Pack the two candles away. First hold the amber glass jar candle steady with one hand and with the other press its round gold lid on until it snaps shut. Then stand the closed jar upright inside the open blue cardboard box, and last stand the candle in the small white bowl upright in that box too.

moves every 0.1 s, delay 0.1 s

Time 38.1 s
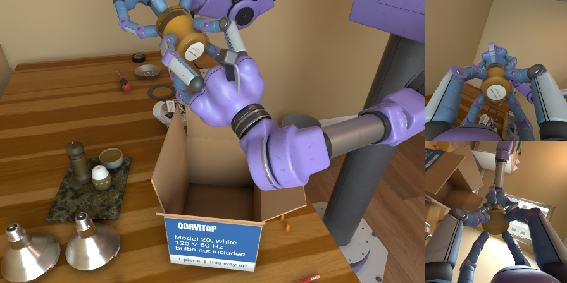C540 R476555408555534424475420446049t500466676i536501677m500534677r463499677 L487562391447469579551414500061t500539677i539499678m500458678r458500678

R501500498497501503500
R501500499498500501500
R501500499
hold
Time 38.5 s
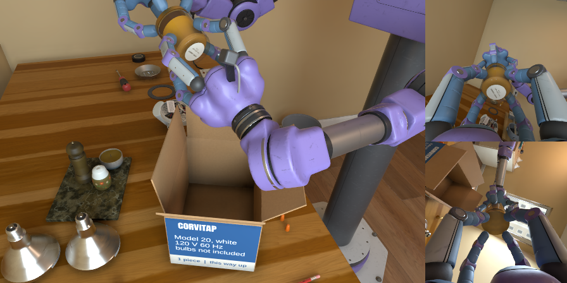C540 R476555408554533423476418448049t500466676i536501677m500534677r463499677 L487562391447469579551414500061t500539677i539500678m500458678r458499678

hold
R503501495
R505503491
R508503489
R509504488
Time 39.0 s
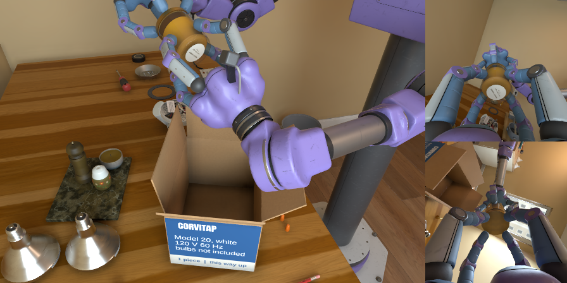C540 R476556406554533423477418448049t500466676i536500677m500534677r463499677 L487562390447469579550414500061t500539677i539500678m500458677r458499677

R510504486 Lt500465481i453500470m500549470r549501470
R511505485
R510504487
R508503490
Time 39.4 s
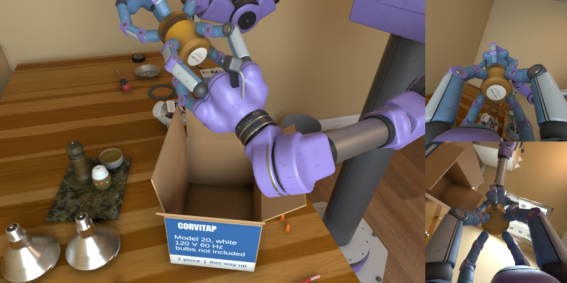C540 R477556404554534423477418448049t500466676i536500677m499534676r463498677 L488563389446469579550414500061t500539677i539499677m500458677r458500677

R504501496
R500498501
R497496506
R495496508
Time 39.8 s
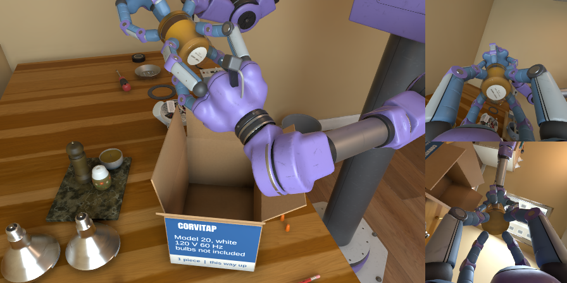C540 R476556406554533423477418448049t500466677i536500677m499534676r463498677 L487563390447469579550414500061t500539677i539499677m500458677r458500677

R496497505
R498498502
hold
hold
